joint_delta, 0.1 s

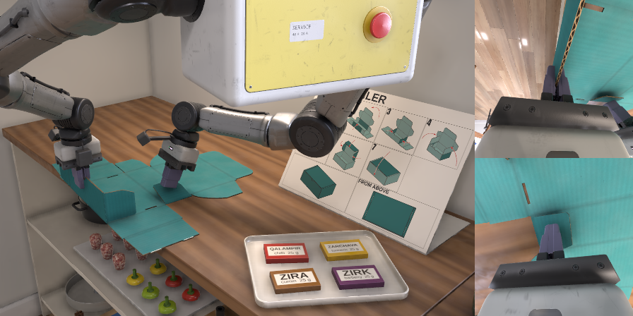R joints 24 -3 -37 69 31 -78 113, 480 51 838, -2 38 -93, 98 17 4, 0. L joints 61 35 -97 74 72 -60 -125, 539 251 857, 0 0 -100, 18 -98 0, 2. Torso joints 502. Base. Camera -639 409 1402, 83 -40 -39, -44 -90 0

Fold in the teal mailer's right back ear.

R531480512419525486484501 L499498497499496501499498 B500500500
